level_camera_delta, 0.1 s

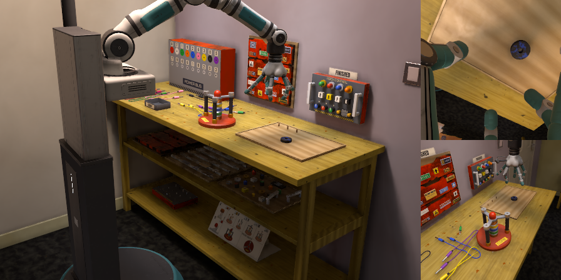R 280 499 1927, 0 100 0, 30 0 -95, 86, tips 0 -52 147, 112 -36 130, 30 41 146, -30 41 146, -112 -36 130. Base. Camera 704, 0 35 94, 100 -1 0

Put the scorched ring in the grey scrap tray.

R530527472500496500502t500499500i502500499m501501500r499501500l498500499 B500500500
